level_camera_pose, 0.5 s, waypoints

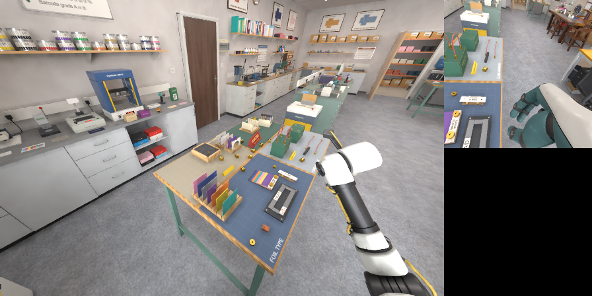R 410 415 450, -21 90 37, 90 3 44, 12, tips 15 33 124, 23 60 125, 6 61 125, -10 40 66, -22 39 59. Base. Head -4 33. Camera 711, 0 55 83, 100 0 0
R603604362479590537590503544012t500500500i500500500m500500500r500500500l500500500 B500500500 E500500

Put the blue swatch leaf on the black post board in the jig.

R602604362479590537590503544012 B553635414
